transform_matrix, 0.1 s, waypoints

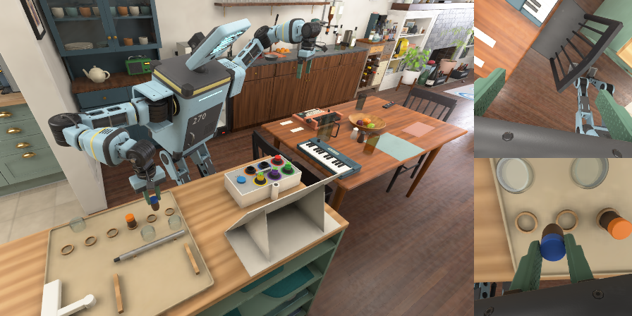R 278 -497 107, 0 0 -100, -24 -97 0, 28. L 424 440 388, 0 0 -100, 0 -100 0, 110. Base. Camera 899 -831 756, -47 66 -58, 81 59 1
right matrix: 0.970 -0.244 0.004 0.278 -0.244 -0.970 -0.003 -0.497 0.005 0.002 -1.000 0.107; gripper: 0.028
left matrix: 1.000 0.001 -0.002 0.424 0.001 -1.000 -0.003 0.440 -0.002 0.003 -1.000 0.388; gripper: 0.110
base: 0.000 0.000 0.000

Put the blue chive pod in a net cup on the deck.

right matrix: 0.968 -0.251 0.002 0.290 -0.251 -0.968 -0.002 -0.472 0.003 0.002 -1.000 0.118; gripper: 0.000
left matrix: 1.000 0.001 0.000 0.425 0.001 -1.000 0.000 0.440 0.000 0.000 -1.000 0.389
